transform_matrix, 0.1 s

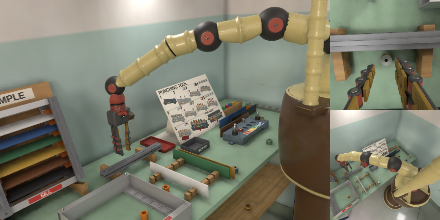R 508 673 913, -1 -1 -100, -36 93 0, 37. Base. Camera -640 997 1483, 86 -40 -33, -44 -89 -7
matrix: -0.934 -0.357 -0.012 0.508 -0.357 0.934 -0.006 0.673 0.014 -0.001 -1.000 0.913; gripper: 0.037
base: 0.000 0.000 0.000

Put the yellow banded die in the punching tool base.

matrix: -0.934 -0.357 -0.012 0.507 -0.357 0.934 -0.006 0.674 0.013 -0.001 -1.000 0.901
